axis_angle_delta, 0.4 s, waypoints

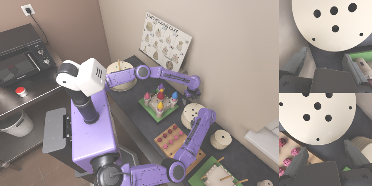R 661 -54 138, 20 15 -97, 94 -31 14, 89. L 697 136 140, 13 -6 -99, -99 6 -14, 89. Base. Camera 169 -377 1073, 16 59 -79, 96 -28 -2

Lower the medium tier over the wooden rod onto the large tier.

right position: 0.3 0.6 -4.7
left position: 0.1 -0.8 -4.6; rotation: 0.68 -0.57 -0.46 0.1
base: 0.0 0.0 0.0
